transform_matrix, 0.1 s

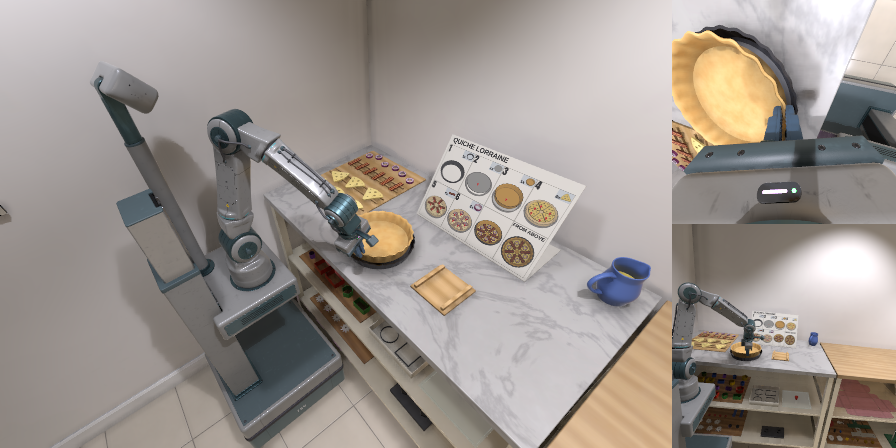R 331 -291 59, 28 8 -96, -93 -22 -29, 5. Base. Camera -109 -882 820, 40 64 -65, 80 -60 -10
matrix: 0.228 -0.932 0.280 0.331 -0.973 -0.216 0.076 -0.291 -0.010 -0.290 -0.957 0.059; gripper: 0.005
base: 0.000 0.000 0.000

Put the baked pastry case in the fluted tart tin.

matrix: 0.228 -0.928 0.294 0.331 -0.974 -0.215 0.078 -0.291 -0.009 -0.304 -0.953 0.045; gripper: 0.000
